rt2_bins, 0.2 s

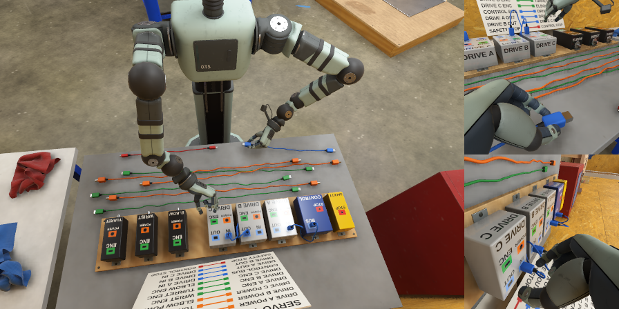R 582 -73 950, 72 1 -69, 1 100 2, 21, tips 13 16 104, 13 62 105, 5 36 62, -8 34 56. L 280 131 867, -11 -74 -66, -99 14 0, 6, tips 13 -26 104, 13 -52 105, 5 -38 52, -9 -36 47. Base. Camera 830 -54 1778, -48 10 -87, 12 99 4

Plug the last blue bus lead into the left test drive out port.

0 128 128 128 128 128 128 190 128 128 128 128 128 128 128 128 128 128 128 128 130 125 160 127 128 116 255 128 128 128 128 128 128 128 128 128 128 128 128 128 128 128
